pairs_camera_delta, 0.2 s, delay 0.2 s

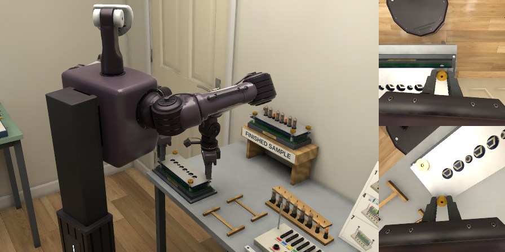R 77 197 1600, -1 91 42, -9 -42 90, 20. L -125 135 1734, -1 91 42, -50 -37 78, 22. Base. Camera 1741, 1 -91 -42

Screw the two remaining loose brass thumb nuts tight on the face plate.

R: position x=+0 y=+1 z=+0 rotation rx=-0.4 ry=+31.9 rz=+14.8 grip=-10 | L: position x=+0 y=+1 z=+0 rotation rx=-0.4 ry=+32.2 rz=+15.0 grip=-10 | base forward=+0 left=+0 turn_left=+0.0
